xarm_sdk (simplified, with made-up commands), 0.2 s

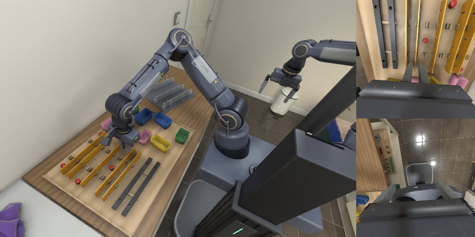R 304 52 284, 0 0 -100, 0 -100 0, 110. L -203 532 110, 0 0 -100, 4 100 0, 15. Base. Camera -503 248 695, 68 21 -70, 43 -89 15
right.set_servo_cartesian([304.0, 52.2, 283.7, 179.9, 0.1, 0.0])
right.set_gripper_position(850)
left.set_servo_cartesian([-203.3, 531.7, 110.0, -179.7, 0.2, 177.7])
left.set_gripper_position(119)
base.move(0.0, 0.0, 0.0)

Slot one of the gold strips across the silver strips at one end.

right.set_servo_cartesian([303.5, 52.2, 283.8, 179.9, 0.0, 0.0])
left.set_servo_cartesian([-232.3, 531.0, 110.2, -180.3, 0.0, 178.7])
